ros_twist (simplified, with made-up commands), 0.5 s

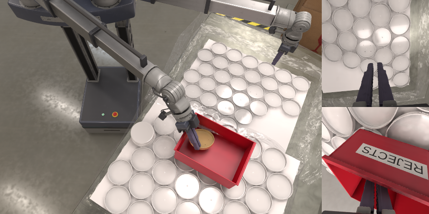R 754 570 1175, 50 39 -77, -84 44 -32, 3. L 325 968 1120, 0 0 -100, -86 52 0, 8. Camera 1025 446 2030, -45 -1 -89, -1 100 -1

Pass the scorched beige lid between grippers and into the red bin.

right_twist: {linear: {x: -0.001, y: 0.000, z: -0.001}, angular: {x: 0.00, y: 0.00, z: 0.00}}
right_gripper: {position: 0.015}
left_twist: {linear: {x: 0.000, y: 0.000, z: 0.000}, angular: {x: 0.00, y: 0.00, z: 0.00}}
left_gripper: {position: 0.009}
